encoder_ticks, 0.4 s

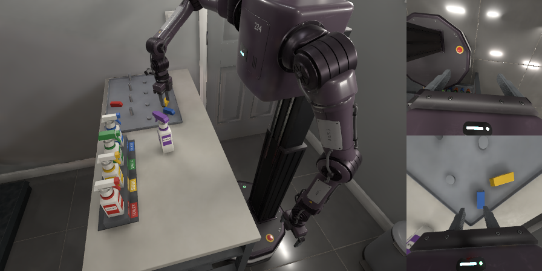R joints 89 75 -123 103 -56 -7 -24, 375 -396 947, 0 0 -100, -64 -77 0, 42. L joints -22 21 -58 34 8 -6 59, -59 280 569, -1 0 -100, 0 100 0, 110. Torso joints 903. Base. Camera 453 595 1625, -20 -70 -69, -96 28 0
3060,2898,644,3220,1409,1963,1773,42,1797,2284,1386,2440,2137,1982,2723,110,903,0,0,2048

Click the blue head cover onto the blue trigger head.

2984,2893,632,3170,1498,1959,1750,42,1797,2284,1386,2441,2136,1982,2723,110,903,0,0,2048
